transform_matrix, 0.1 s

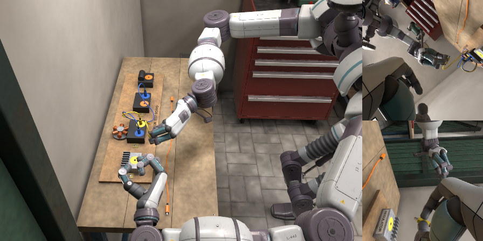R 783 222 137, 85 7 -52, 10 95 30, 0, tips 26 43 133, 27 67 136, 9 55 79. L 810 404 229, 66 -71 24, 73 68 -1, 11, tips 24 -36 133, 26 -80 135, 9 -54 92. Base. Camera 657 1020 972, 1 -73 -68, -100 -3 1
right matrix: -0.512 0.103 0.853 0.783 0.310 0.948 0.071 0.222 -0.801 0.301 -0.517 0.137; gripper: 0.000; thumb: 0.026 0.043 0.133; index: 0.027 0.067 0.136; middle: 0.009 0.055 0.079
left matrix: 0.162 0.734 0.660 0.810 -0.183 0.680 -0.711 0.404 -0.970 -0.005 0.244 0.229; gripper: 0.011; thumb: 0.024 -0.036 0.133; index: 0.026 -0.080 0.135; middle: 0.009 -0.054 0.092
base: 0.000 0.000 0.000

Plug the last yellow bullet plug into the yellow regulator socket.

right matrix: -0.449 -0.016 0.893 0.795 0.196 0.974 0.117 0.231 -0.871 0.228 -0.434 0.143; thumb: 0.027 0.048 0.131; index: 0.029 0.061 0.133; middle: 0.009 0.055 0.080
left matrix: 0.162 0.734 0.660 0.810 -0.183 0.679 -0.711 0.404 -0.970 -0.005 0.244 0.229; middle: 0.009 -0.054 0.093
